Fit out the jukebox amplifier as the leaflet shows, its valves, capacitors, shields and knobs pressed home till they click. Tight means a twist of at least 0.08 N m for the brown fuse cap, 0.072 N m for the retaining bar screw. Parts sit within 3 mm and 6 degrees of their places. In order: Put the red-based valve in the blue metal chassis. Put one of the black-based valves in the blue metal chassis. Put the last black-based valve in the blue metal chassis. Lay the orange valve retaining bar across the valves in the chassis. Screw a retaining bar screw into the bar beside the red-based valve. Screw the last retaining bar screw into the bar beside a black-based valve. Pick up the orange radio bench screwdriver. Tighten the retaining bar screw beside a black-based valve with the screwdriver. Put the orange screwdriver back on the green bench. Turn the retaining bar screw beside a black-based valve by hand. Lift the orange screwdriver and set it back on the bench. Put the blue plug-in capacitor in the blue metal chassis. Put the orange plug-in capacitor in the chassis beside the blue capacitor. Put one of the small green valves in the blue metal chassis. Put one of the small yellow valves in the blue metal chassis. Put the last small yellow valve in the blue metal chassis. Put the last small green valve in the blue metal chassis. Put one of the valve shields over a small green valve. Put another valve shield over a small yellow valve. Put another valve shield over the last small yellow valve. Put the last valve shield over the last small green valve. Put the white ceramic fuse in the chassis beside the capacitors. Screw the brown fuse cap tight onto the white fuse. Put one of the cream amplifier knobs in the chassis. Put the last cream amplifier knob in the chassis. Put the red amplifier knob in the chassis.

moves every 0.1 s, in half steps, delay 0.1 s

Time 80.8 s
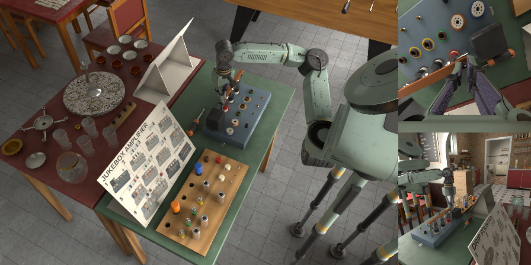C552 R521756500500600500407500464008e610709498

R506500502500618500500e506504502
R506500500500620500500e506504502
R505500497500620500500e505508504
R505500497500620500500
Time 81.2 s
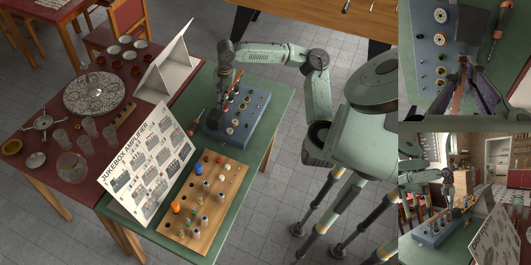C552 R522756500500600500413500550008e611709498

R503500497500612500500
R503500497500568500500
R501500498500526500500
hold
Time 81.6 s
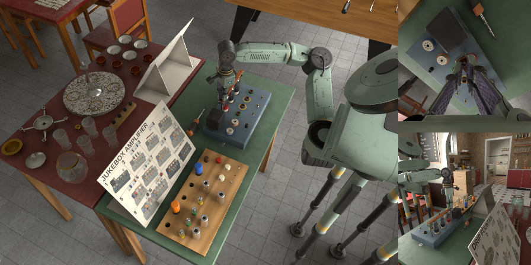C552 R523756499500600500461500592008e612706497

hold
R499500502500450500508e496514507
R496500505500400500500
R496500505500380500500e489540518
